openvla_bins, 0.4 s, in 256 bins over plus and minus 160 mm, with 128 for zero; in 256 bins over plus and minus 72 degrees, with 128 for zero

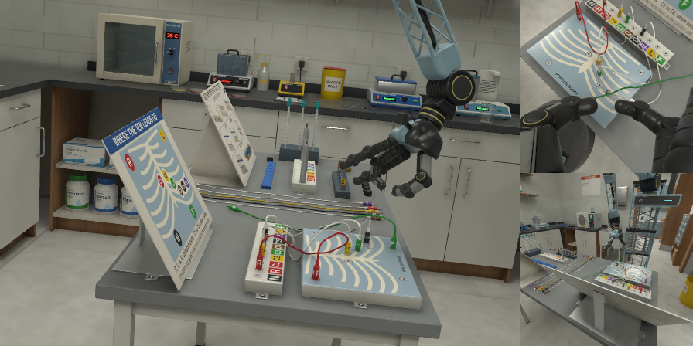R 281 39 1429, -54 83 -13, -59 -27 76, 24, tips 0 -25 158, 30 125 157, 0 22 160, -30 118 163. Camera 1298, 9 -97 -24

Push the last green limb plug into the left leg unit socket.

76 112 159 155 78 103 40 128 128 128 128 128 128 128 128 128 128 128 128
